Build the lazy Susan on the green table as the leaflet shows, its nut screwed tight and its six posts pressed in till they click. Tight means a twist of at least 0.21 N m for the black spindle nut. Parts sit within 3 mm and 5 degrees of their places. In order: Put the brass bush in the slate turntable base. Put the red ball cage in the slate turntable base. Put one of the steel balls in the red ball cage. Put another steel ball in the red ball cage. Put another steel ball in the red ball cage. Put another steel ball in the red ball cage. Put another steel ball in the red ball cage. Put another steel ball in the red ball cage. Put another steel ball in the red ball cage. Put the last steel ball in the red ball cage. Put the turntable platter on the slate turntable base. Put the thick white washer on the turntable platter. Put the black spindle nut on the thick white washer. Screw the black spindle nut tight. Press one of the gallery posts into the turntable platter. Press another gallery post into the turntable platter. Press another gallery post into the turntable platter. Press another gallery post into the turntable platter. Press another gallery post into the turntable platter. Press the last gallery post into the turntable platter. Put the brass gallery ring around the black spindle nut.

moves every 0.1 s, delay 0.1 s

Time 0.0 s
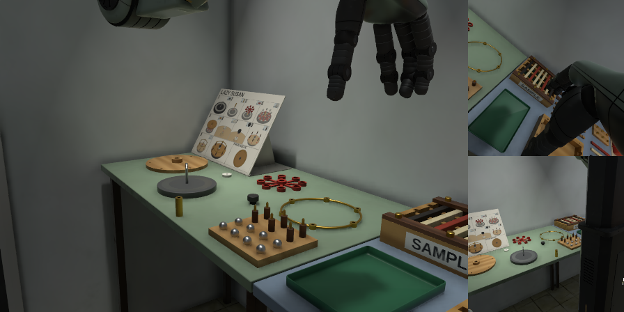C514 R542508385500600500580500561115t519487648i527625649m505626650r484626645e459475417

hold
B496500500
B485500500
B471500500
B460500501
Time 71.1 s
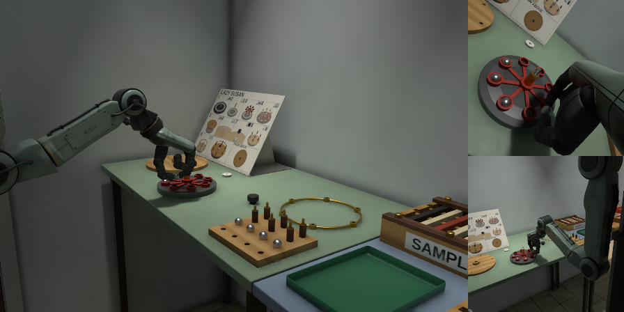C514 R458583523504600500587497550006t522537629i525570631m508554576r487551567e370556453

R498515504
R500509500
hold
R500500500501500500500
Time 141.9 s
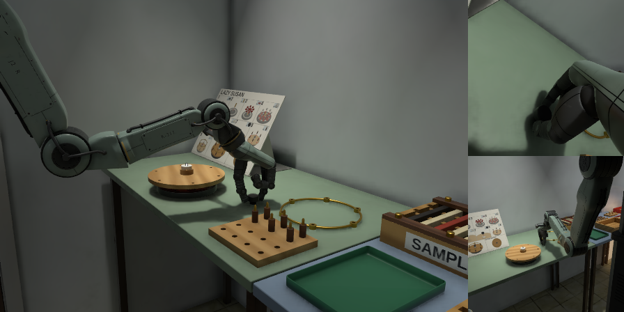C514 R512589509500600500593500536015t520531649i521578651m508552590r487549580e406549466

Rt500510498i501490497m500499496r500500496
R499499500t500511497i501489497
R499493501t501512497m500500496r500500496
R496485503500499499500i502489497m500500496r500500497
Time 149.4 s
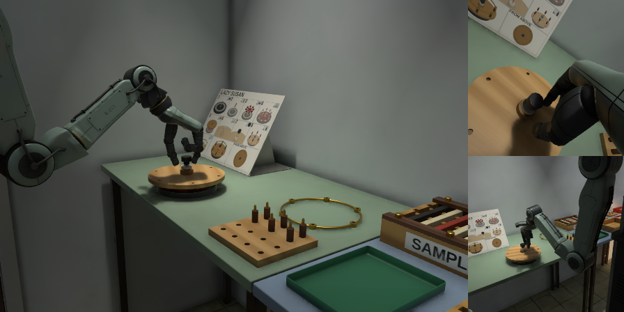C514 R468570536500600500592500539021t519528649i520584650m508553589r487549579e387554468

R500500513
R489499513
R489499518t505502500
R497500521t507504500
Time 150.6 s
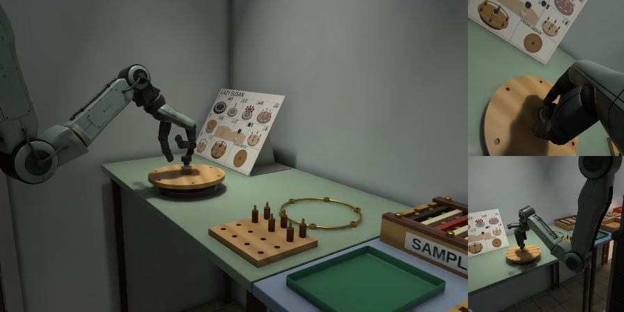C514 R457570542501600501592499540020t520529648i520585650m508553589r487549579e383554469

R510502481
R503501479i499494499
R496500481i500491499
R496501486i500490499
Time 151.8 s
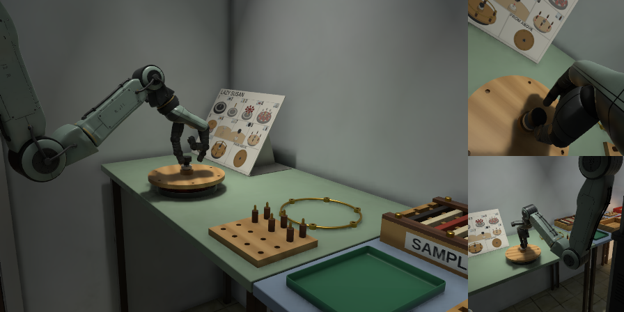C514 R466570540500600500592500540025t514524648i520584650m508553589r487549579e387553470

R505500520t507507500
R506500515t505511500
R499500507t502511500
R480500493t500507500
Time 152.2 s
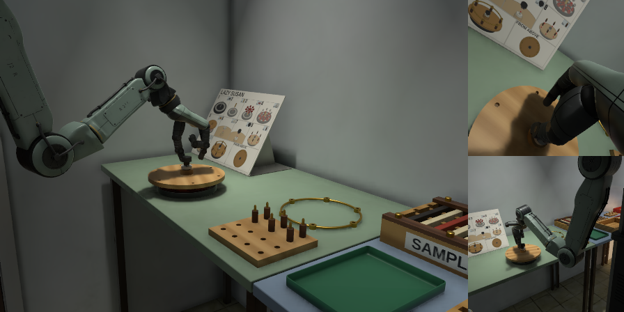C514 R467570548500600500592500539020t522529649i520584650m508553589r487549579e390552475

R466500483t498499500
R478500482t497496500
R498500485
R509501485
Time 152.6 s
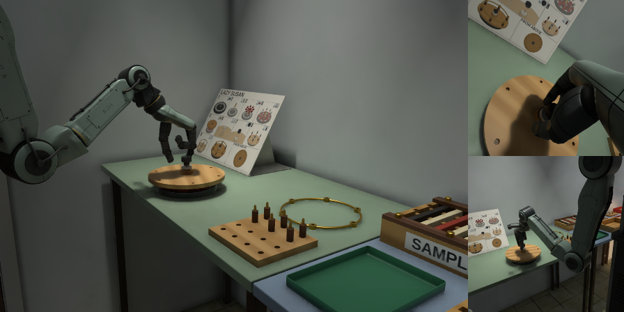C514 R458570542501600501592499540022t520529649i521587651m508553589r487549579e383554468

R510501481i499497499
R503501479i499494499
R496501481i500491499
R496501486i501490498
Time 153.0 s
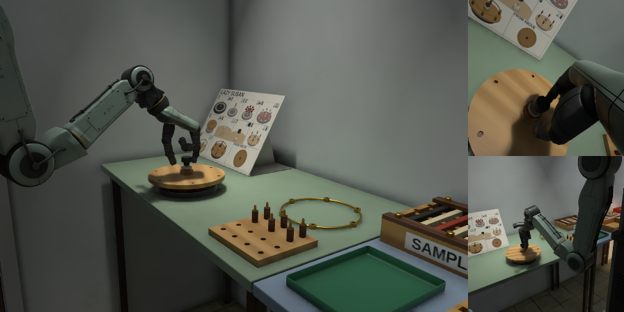C514 R460570534500600501592499539024t520528649i519591651m508553589r487549579e381555464

R503501493i501488498
R520501506
R533500516
R521499516i499502501
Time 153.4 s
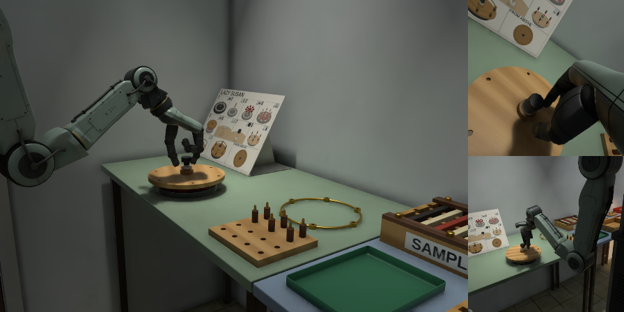C514 R466570535500600500592500539019t520528649i520580649m508553589r487549579e383555465

R500500512i499504501
R489500514
R489500518i500502500
R497500521t507504499
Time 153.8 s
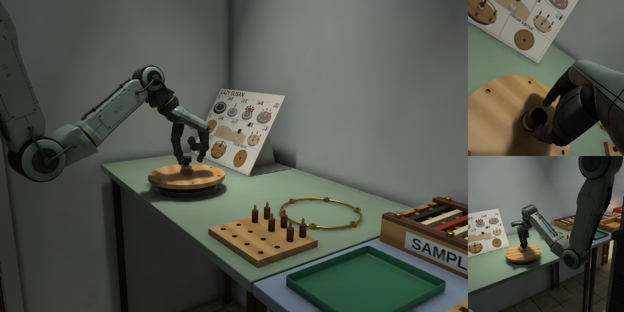C514 R466570541500600500592500540026t515523649i520583650m508553589r487549579e387553471

R505500520t507507499
R506500515t506511498
R499500507t502511498
R480500494t500507499
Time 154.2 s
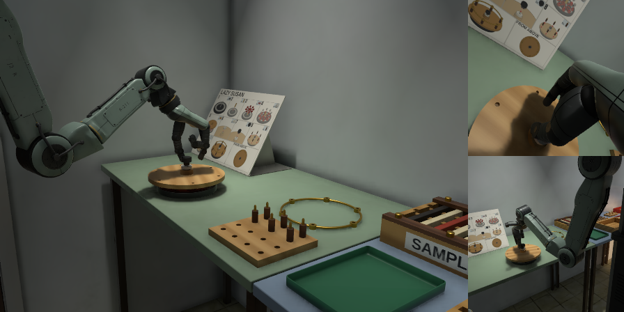C514 R467571548500600500592500539020t523529648i520584650m508553589r487549579e390552475

R466499483t497499501
R478500481t497497501
R498500485t498496501
R509501486t499498500
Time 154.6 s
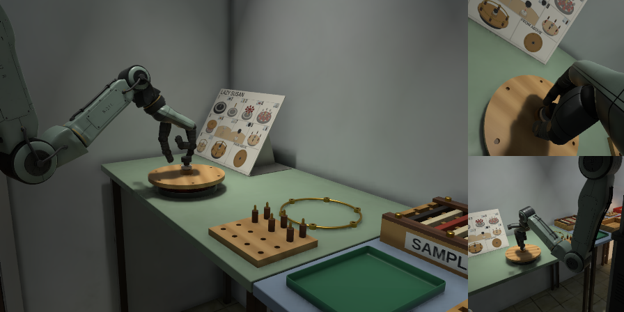C514 R458570542501600501592499540021t520529649i521586650m508553589r487549579e383554468

R510502481
R503501479i498494499
R496501481i499492499
R496501486i500489499
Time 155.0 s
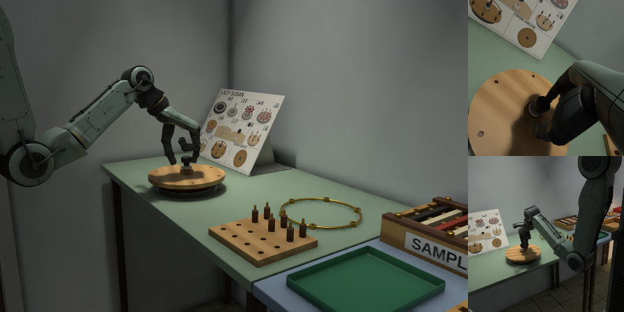C514 R460570534500600501592499539025t520528648i519591650m508553589r487549579e381555464

R500501491i501488499
R501501495i501489498
Ri500494499
R500500500i500502500
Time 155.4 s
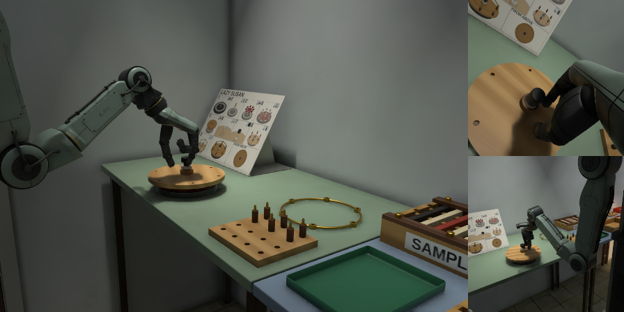C514 R460571532500600500592500539018t520528648i520579649m508553589r487549579e380555463

Ri499505501
R503500502
R520500510
R533500517i500501500
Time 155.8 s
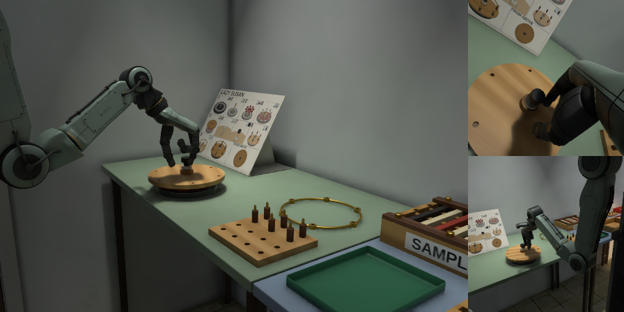C514 R464571534500600500592500539021t520528648i520583650m508553589r487549579e383555465

R521499516i500501500
R500500513
R488499514
R488499518
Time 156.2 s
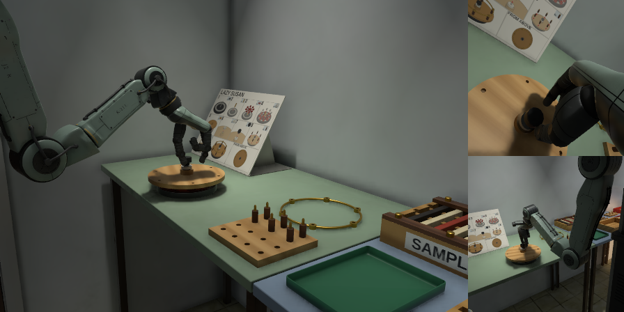C514 R468571539500600500592500539023t514526648i520584650m508553589r487549579e388554470

R497500521t507504500
R506501520t508507500
R506501515t506510500
R499500506t502511499
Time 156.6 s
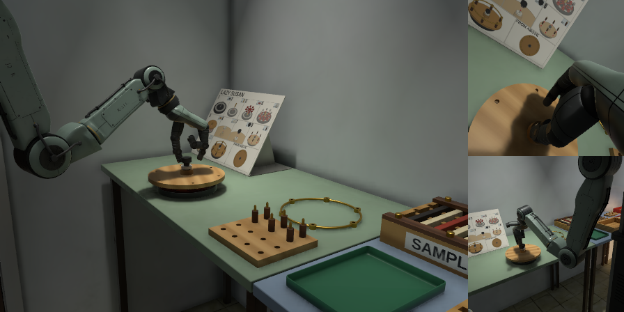C514 R467571547500600500592500539025t522524649i520584650m508553589r487549579e389553474

R480499493t499505499
R466499483t497499500
R478500482t497497500
R498501485
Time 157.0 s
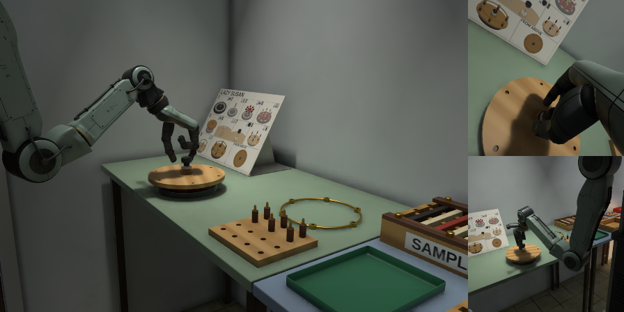C514 R458570543501600500592499539019t521530649i520584650m508553589r487549579e385554470

R509501485
R510501481
R503502479i498494499
R496501481i499491499
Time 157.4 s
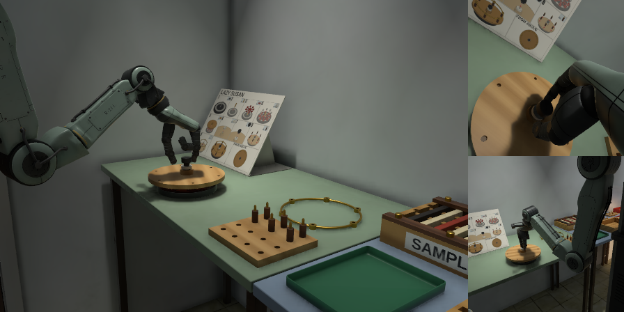C514 R461570538500600501592499540024t520529648i520591651m508553589r487549579e383555467

R496501486i500489499
R503501493i501488499
R520501506
R534500516i500495499
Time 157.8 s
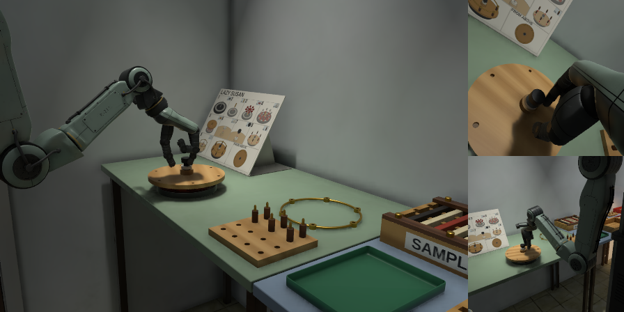C514 R462571533500600500592500539019t520528648i520581650m508553589r487549579e381555463

R521500516i500502500
R499500512i499504500
R488499514i499505500
R489500518
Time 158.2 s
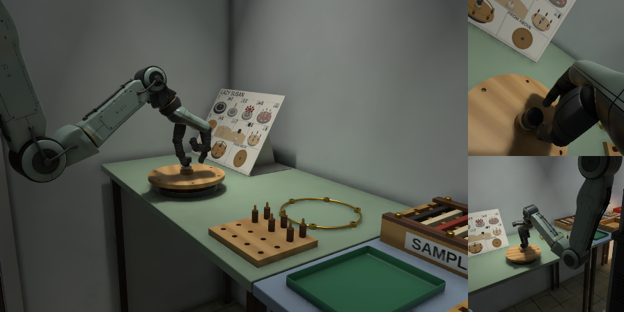C514 R467571539500600500592500539023t514525648i520583650m508553589r487549579e387554470

R497501521t507503500
R505501520t508507500
R506500515t506510499
R501500508t502511499
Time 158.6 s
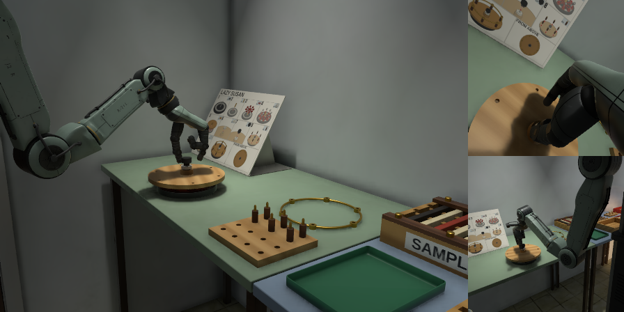C514 R467571547500600500592500539025t522524649i520584650m508553589r487549579e389553473

R492499501t500506499
R487499494t497500500
R490500485t497497500
R495500479
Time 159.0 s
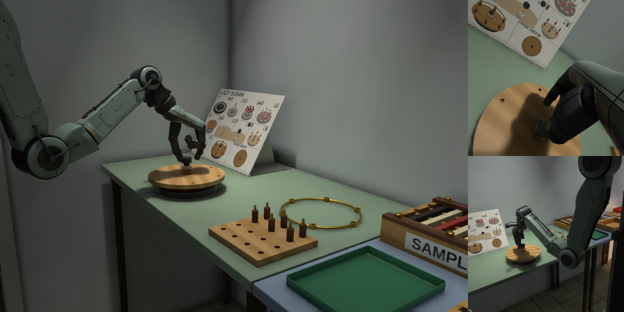C514 R463571546500600500592500539018t521531648i520584650m508553589r487549579e388553473

R498500485
hold
R500500500
hold
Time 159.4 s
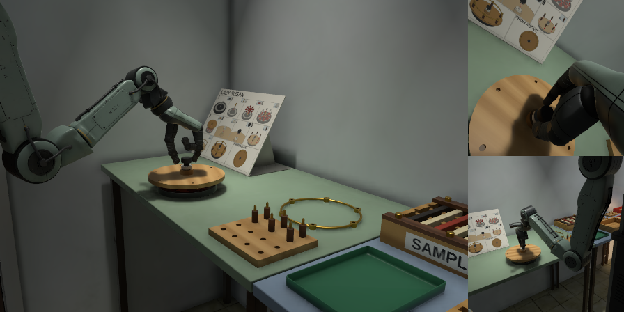C514 R463571541500600500592500539021t520529648i520584650m508553589r487549579e385554469

R501500499
R507500491
R513500484
R517500488
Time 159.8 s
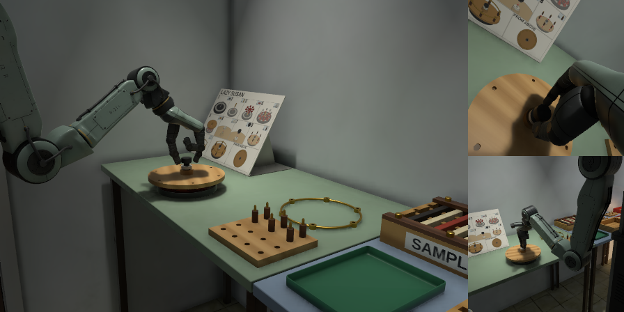C514 R465571539500600500592500539021t520529648i520584650m508553589r487549579e385554469

R516500498
R506500505
R494500509
R488500514
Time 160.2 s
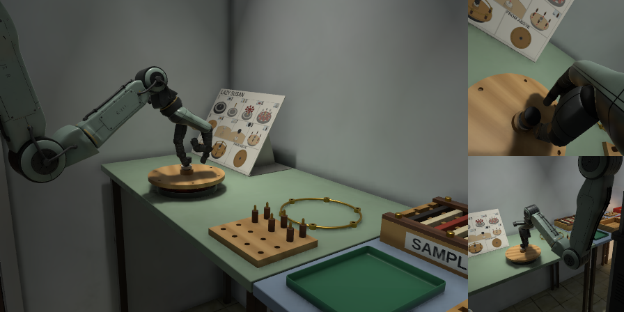C514 R469571538500600500592500539022t517528648i520584650m508553589r487549579e388554469

R489500519
R497500522t507503501
R505500520t508507500
R506500515t506511500
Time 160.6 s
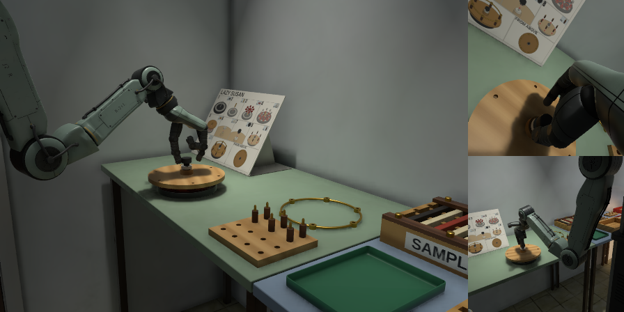C514 R466571545500600500592500540029t519520649i520584650m508553589r487549579e388553472

R501500508t502512499
R493500501t500507499
R486500494t498500500
R489500485t497497500
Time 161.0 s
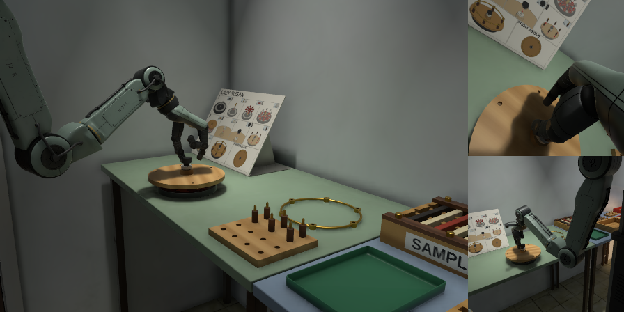C514 R465571548500600500592500539017t523532649i520584650m508553589r487549579e389553474

R496500478t497496500
R505500476
R512500479
R517500489
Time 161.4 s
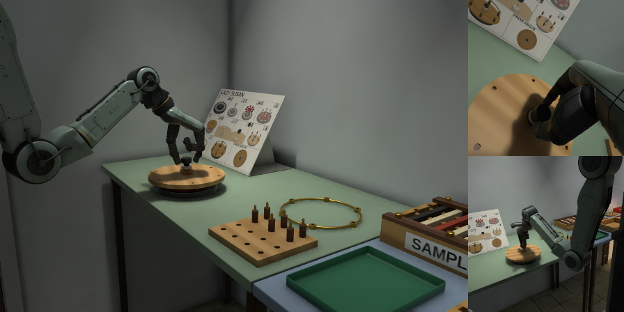C514 R465571538500600501592500539021t520528649i520584650m508553589r487549579e385554469

R516501499
R506500505
R494500509
R488500514
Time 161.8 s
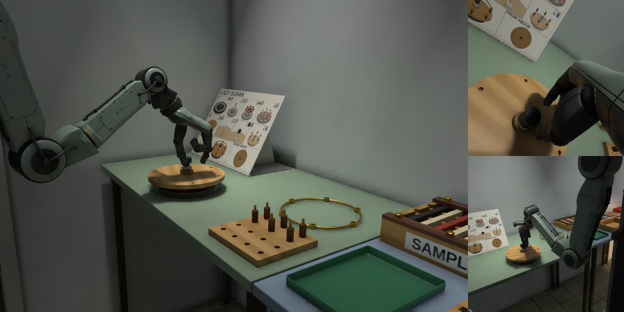C514 R468571538500600500592500539022t515527648i520584650m508553589r487549579e387554470

R489500518t505501500
R497500521t507504500
R505500520t508507500
R506500515t506510499
